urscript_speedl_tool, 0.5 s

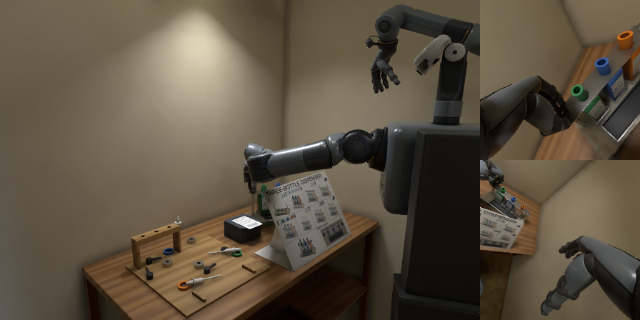R 540 12 1251, 36 92 -18, -11 23 97, 96, tips 17 -13 122, 29 106 123, 6 107 125, -18 107 121. L 59 485 1500, -1 100 0, 12 0 -99, 25, tips 17 -26 124, 25 -68 124, 6 -66 124, -13 -41 58. Base. Camera 653, 0 23 97, 100 1 0

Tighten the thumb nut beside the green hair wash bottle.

speedl(in_tool([0.000, 0.000, 0.000, 0.00, 0.00, 0.00]), a=5) # right
rq_move(0) # right
set_thumb([0.000, 0.000, 0.000]) # right
set_index([0.000, 0.000, 0.000]) # right
set_middle([0.000, 0.000, 0.000]) # right
set_ring([0.000, 0.000, 0.000]) # right
speedl(in_tool([0.002, -0.001, 0.000, -0.02, 0.00, -1.62]), a=5) # left
rq_move(173) # left
set_thumb([0.000, 0.010, 0.001]) # left
set_index([0.000, -0.004, 0.000]) # left
set_middle([0.000, -0.004, 0.000]) # left
set_ring([0.000, 0.003, 0.009]) # left
set_base([0.000, 0.000, 0.000])
